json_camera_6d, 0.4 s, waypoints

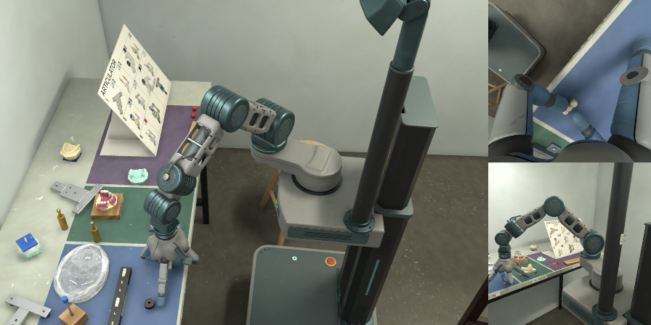R -206 295 1445, -2 71 70, -99 -8 6, 13, tips 0 -16 128, 126 0 136, 0 16 128, -127 0 136. Base. Camera 1221, 2 -71 -70
{"arm": {"position": [-0.206, 0.295, 1.445], "rotation": [-0.104, 0.696, -0.710, -0.994, -0.085, 0.063], "gripper": 0.013, "thumb": [0.000, -0.016, 0.128], "index": [0.126, 0.000, 0.136], "middle": [0.000, 0.016, 0.128], "ring": [-0.127, 0.000, 0.136]}, "base": [0.000, 0.000, 0.000]}

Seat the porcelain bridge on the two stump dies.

{"arm": {"position": [-0.206, 0.297, 1.449], "rotation": [-0.105, 0.696, -0.710, -0.994, -0.084, 0.065], "gripper": 0.003, "thumb": [0.000, -0.011, 0.128], "index": [0.123, 0.000, 0.138], "middle": [0.000, 0.011, 0.128], "ring": [-0.124, 0.000, 0.138]}, "base": [0.000, 0.000, 0.000]}
